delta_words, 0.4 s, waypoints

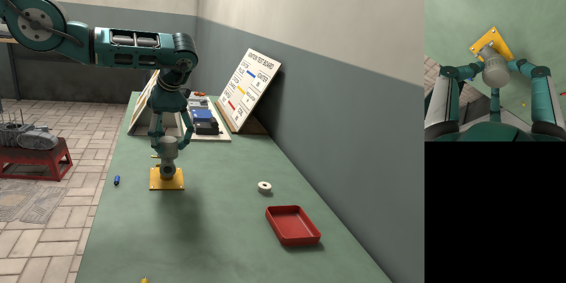R -85 327 695, 5 100 -8, 54 -10 -84, 47, tips 0 -30 152, 29 17 152, -27 15 152. Base. Camera 1234, 4 41 91, 99 -10 0

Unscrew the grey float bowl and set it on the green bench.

R right 2 up 1 away 1 ccw 47 close 14t500528487i464481479m534480479 B500500500
